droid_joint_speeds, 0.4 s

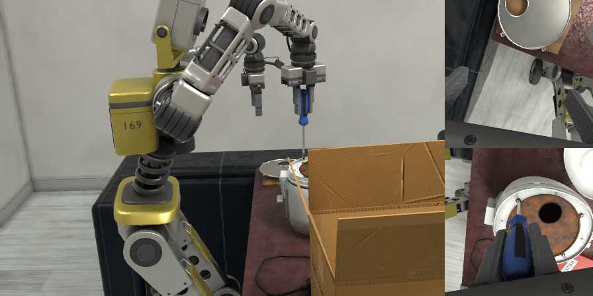R joints 143 -5 -129 89 -27 67 130, 381 39 326, -2 -2 -100, 95 31 -3, 24. L joints 132 98 -120 128 93 -103 31, 287 390 241, 0 0 -100, 0 -100 0, 110. Torso joints 396. Base. Camera 97 -1621 817, 3 94 -33, 100 -6 -7

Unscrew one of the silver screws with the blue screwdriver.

[0.04, 0.16, 0.10, 0.27, -0.21, -0.18, -0.35, 1.00, 0.00, 0.00, 0.00, 0.00, 0.00, 0.00, 0.00, 0.00, 0.000, 0.000, 0.000, 0.000]
